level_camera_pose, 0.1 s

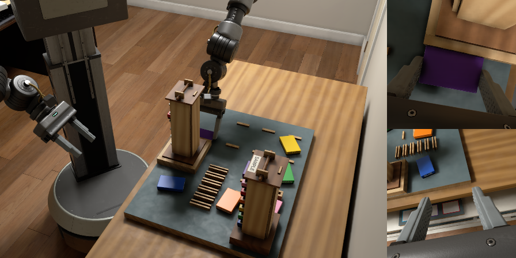R -296 747 826, 74 61 -30, -38 0 -93, 56. L 32 894 1053, -16 91 -39, -92 0 38, 75. Base. Camera 1756, 0 64 77, 100 0 0
R426687457574561470462500407056 L508724513484591461408500538075 B500500500

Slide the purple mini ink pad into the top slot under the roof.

L508723513484591461408500538068
